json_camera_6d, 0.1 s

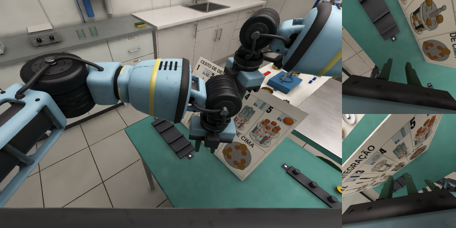R 197 -44 478, 1 68 73, 20 71 -67, 30. L 106 106 461, 1 68 73, 99 8 -9, 36. Base. Head 0 47. Camera 561, 0 -68 -73
{"right": {"position": [0.197, -0.044, 0.478], "rotation": [0.980, -0.152, 0.130, 0.200, 0.714, -0.671], "gripper": 0.030}, "left": {"position": [0.106, 0.106, 0.461], "rotation": [0.119, -0.729, 0.674, 0.993, 0.082, -0.086], "gripper": 0.036}, "base": [0.000, 0.000, 0.000], "head": [0.001, 0.820]}

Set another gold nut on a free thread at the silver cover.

{"right": {"position": [0.207, -0.068, 0.453], "rotation": [0.980, -0.152, 0.131, 0.200, 0.716, -0.669], "gripper": 0.036}, "left": {"position": [0.106, 0.106, 0.460], "rotation": [0.119, -0.730, 0.673, 0.993, 0.082, -0.086], "gripper": 0.036}, "base": [0.000, 0.000, 0.000], "head": [0.001, 0.821]}
